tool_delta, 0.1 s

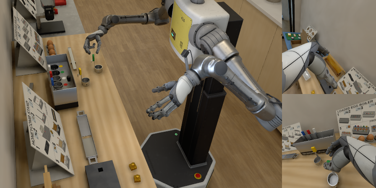R -233 1118 1695, 9 64 -76, -99 0 -12, 31, tips 15 27 134, 26 74 135, 7 74 135, -11 44 71. L 86 772 874, -82 56 12, 12 -5 99, 104, tips 9 10 133, 25 -112 135, 6 -113 135, -11 -113 131. Base. Camera 1267, 4 65 76, 100 -6 0

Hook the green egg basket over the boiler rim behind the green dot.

R493500505500500500493t501504500i500496500m500496500r500500500 L500500500 B500500500
